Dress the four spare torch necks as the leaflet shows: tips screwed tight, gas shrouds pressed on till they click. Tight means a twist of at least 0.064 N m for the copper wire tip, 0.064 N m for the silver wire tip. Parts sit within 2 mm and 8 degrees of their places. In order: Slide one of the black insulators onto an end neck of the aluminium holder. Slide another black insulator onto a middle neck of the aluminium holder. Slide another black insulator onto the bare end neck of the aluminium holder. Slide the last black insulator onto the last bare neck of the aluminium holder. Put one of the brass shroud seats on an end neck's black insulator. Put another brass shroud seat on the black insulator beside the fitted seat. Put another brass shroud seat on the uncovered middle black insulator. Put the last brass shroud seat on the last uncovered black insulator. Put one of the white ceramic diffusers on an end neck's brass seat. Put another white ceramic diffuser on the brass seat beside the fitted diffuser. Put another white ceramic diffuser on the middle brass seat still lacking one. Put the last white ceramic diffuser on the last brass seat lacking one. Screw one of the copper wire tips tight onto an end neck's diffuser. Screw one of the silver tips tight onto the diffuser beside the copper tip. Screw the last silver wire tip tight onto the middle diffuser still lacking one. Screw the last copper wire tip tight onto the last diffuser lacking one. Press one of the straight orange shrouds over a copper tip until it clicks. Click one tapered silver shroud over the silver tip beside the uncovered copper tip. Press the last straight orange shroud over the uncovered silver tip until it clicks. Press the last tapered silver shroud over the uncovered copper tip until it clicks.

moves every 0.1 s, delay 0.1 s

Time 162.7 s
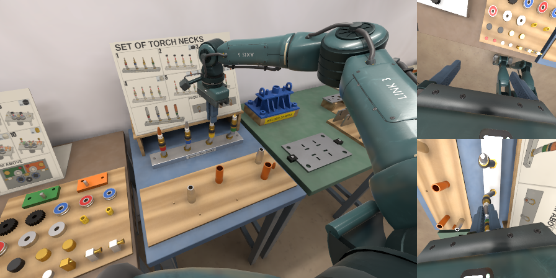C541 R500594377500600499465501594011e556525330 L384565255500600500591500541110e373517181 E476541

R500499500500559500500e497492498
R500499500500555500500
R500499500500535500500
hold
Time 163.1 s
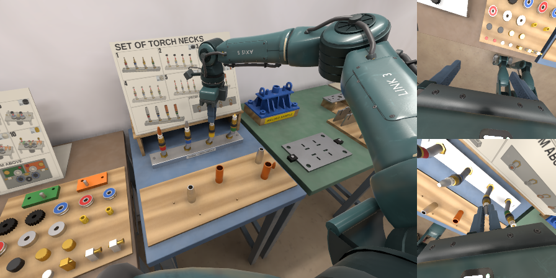C541 R500594377501600499535501594011e555523330 L384565255500600500591500541110e373517181 E476541

hold
R500499501500500500500
hold
hold
R500499500500475500514
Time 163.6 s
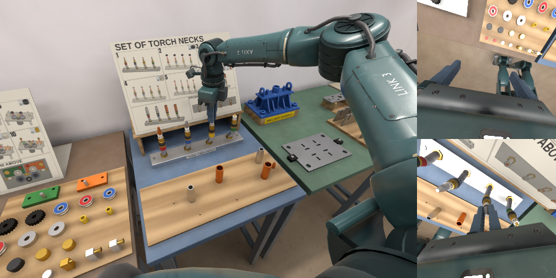C541 R500594377500600499539501592011e555523330 L384565255500600500591500541110e373517181 E476541

R500499500500450500509
R500500499500441500500
R500501500500441500500
R500501500500441500500
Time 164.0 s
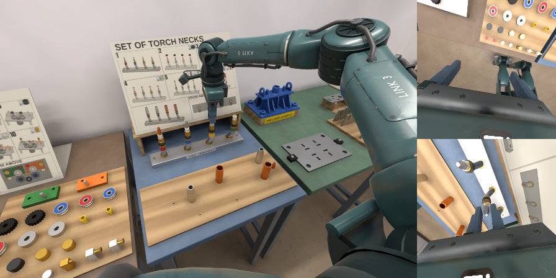C541 R500594377500600499460501592020e556525330 L384565255500600500591500541110e373517181 E476541

R500500500500441500500
R500500499500441500500e502502500
R500501500500441500500
R500500500500441500500
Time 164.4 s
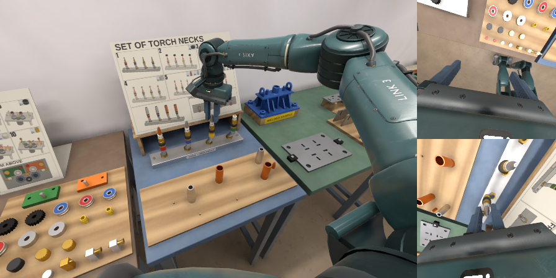C541 R500594377500600499404500527020e557527331 L384565255500600500591500541110e373517181 E476541

R500500500500441500500
R500500500500441500500
R500500500500440500500e501502500
R500500500500440500500
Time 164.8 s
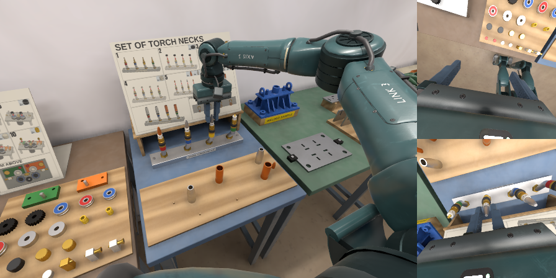C541 R500594377500600499419500441020e557529331 L384565255500600500591500541110e373517181 E476541

R500500500500441500500
R501501500500441500500
R501500500500441500500
R500500499500441500500e501501500
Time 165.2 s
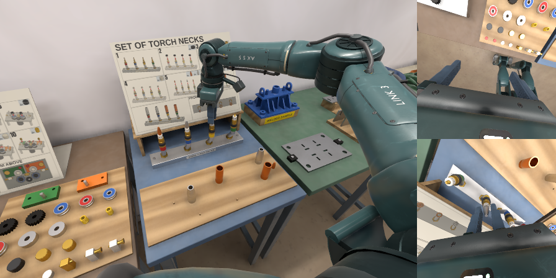C541 R500594377500600499495499400020e558531331 L384565255500600500591500541110e373517181 E476541

R500500500500441500500
R500500500500441500500
R500500500500441500500
R500500500499441500500
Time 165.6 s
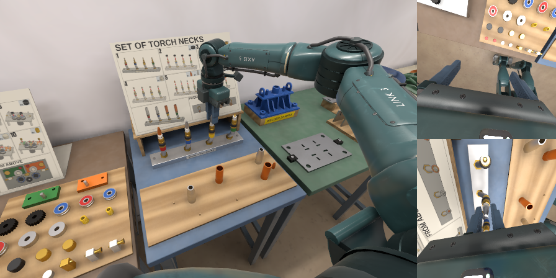C541 R500594377500600500575500433020e558532331 L384565255500600500591500541110e373517181 E476541

R499500500500445500480
R499500500500465500500
R500500500
hold
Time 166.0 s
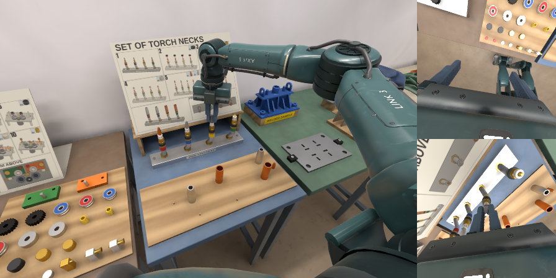C541 R500594377500600499598500481011e558533331 L384565255500600500591500541110e373517181 E476541

R501500500500504500500
R501500500500525500500e501496499
R501500500500547500500
R501500500500557500500
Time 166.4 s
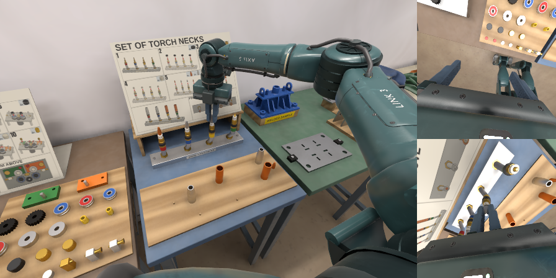C541 R500594377500600499585500447011e558532331 L384565255500600500591500541110e374517181 E476541

R501500500500560500500
R501500500500560500500e499496500
R501500499500560500500
R501500499500560500500
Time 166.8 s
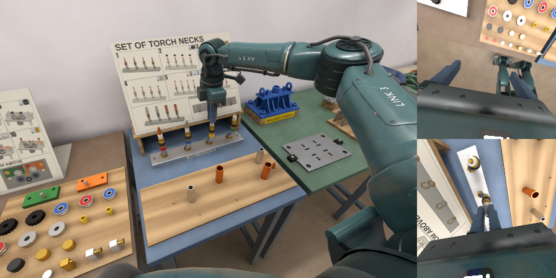C541 R500594377500600500513500401011e558531331 L384565255500600500591500541110e374517181 E476541

R501500499499560500500
R501500499499560500500e499494499
R501500499500560500500
R501500499500560500500
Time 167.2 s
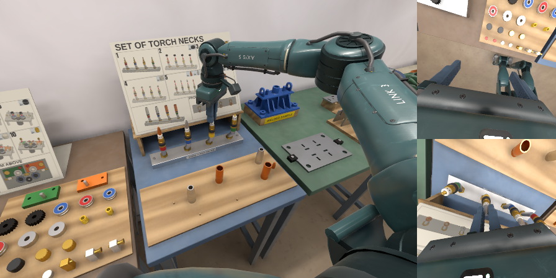C541 R500594378500600500430500428011e558529331 L384565255500600500591500541110e374517181 E476541

R501500499499560500500
R501500498499560500500
R501500498500560500500
R500500499499560500500
